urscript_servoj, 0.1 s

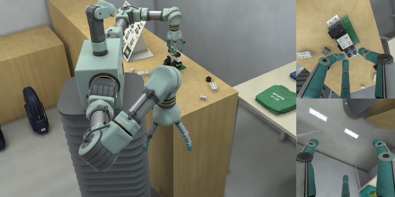R joints 169 81 -130 118 -136 164 118, 278 -441 1292, 0 0 -100, 89 46 0, 142, tips 0 -82 147, 71 41 147, -71 41 147. L joints 95 85 -95 98 -125 108 8, 385 549 1079, 2 1 -100, 87 49 2, 29, tips 0 45 147, 10 -6 146, -10 -6 146. Torso joints 486. Base. Camera 240 -1233 2048, -2 80 -59, 100 -2 -5
servoj([2.9509, 1.4185, -2.2774, 2.0567, -2.3678, 2.8588, 2.0613]) # right
rq_move(0) # right
set_thumb([0.000, -0.082, 0.147]) # right
set_index([0.071, 0.041, 0.147]) # right
set_middle([-0.071, 0.041, 0.147]) # right
servoj([1.6655, 1.4910, -1.6557, 1.7141, -2.1805, 1.8889, 0.1313]) # left
rq_move(203) # left
set_thumb([0.000, 0.045, 0.147]) # left
set_index([0.010, -0.006, 0.146]) # left
set_middle([-0.010, -0.006, 0.146]) # left
set_torso([0.486])
set_base([0.000, 0.000, 0.0000])

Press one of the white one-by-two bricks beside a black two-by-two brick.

servoj([2.9460, 1.4185, -2.2749, 2.0556, -2.3658, 2.8543, 2.0640]) # right
servoj([1.6591, 1.4087, -1.6347, 1.7980, -2.1861, 1.9145, 0.2306]) # left
set_thumb([0.000, 0.045, 0.146]) # left
set_base([0.000, 0.000, 0.0001])
